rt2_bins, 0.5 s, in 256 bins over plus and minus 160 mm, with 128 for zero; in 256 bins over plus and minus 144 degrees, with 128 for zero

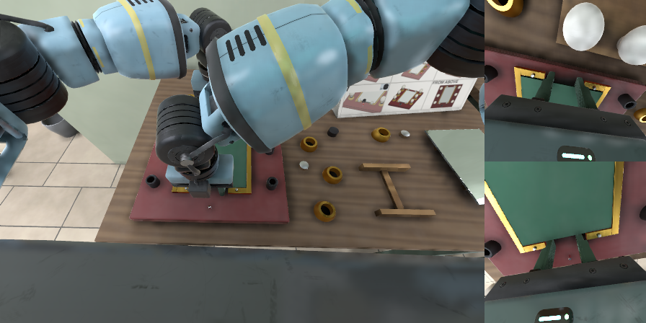R 364 80 839, 4 0 -100, 2 -100 1, 40. L 604 83 843, -2 1 -100, 2 -100 -1, 40. Base. Camera 204 3 1228, 52 2 -85, 4 -100 0

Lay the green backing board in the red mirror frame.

0 128 128 127 128 129 128 162 129 129 123 128 129 128 162 128 128 128
